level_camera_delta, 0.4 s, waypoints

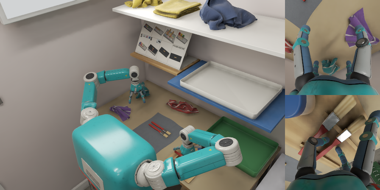R 166 1130 875, 0 100 0, -73 0 -68, 27, tips 0 -20 123, 95 0 110, 0 20 123, -96 0 108. L -123 1013 1352, 0 100 0, -73 0 -68, 126, tips 0 73 123, 73 0 123, 0 -73 123, -73 0 123. Base. Camera 1153, -5 59 80, 100 8 0

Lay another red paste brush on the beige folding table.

R501501500500500500491t500505500i502500498m500495500r500500500 L500500500
